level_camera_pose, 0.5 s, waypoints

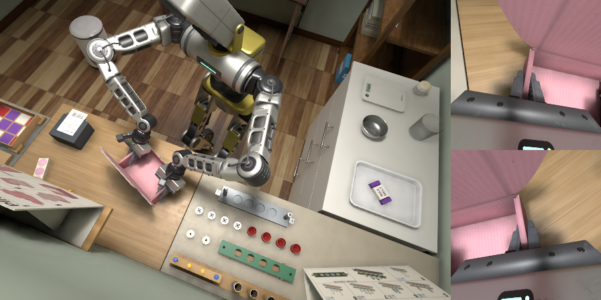R -345 1032 412, -45 77 -45, -70 0 71, 9. L -199 1022 264, -46 76 -45, -71 -1 71, 12. Base. Camera 1057, 5 91 42, 100 -6 0
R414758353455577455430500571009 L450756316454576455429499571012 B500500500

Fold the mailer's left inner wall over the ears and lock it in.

R413762353454577455430500572008 L450761316454576455429500571007
